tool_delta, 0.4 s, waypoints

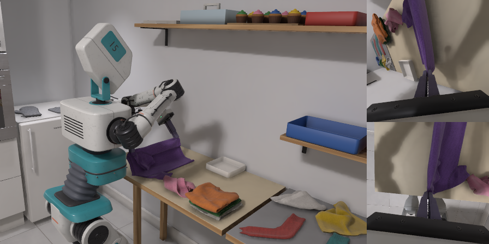R -252 610 1526, 6 100 -7, 71 -9 -70, 3. L -21 611 1771, 53 75 -40, -49 65 58, 4. Base. Camera 1514, 1 28 96, 100 -4 0

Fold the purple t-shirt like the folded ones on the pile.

R500463524499500500497 L503544498501502498496 B500500500
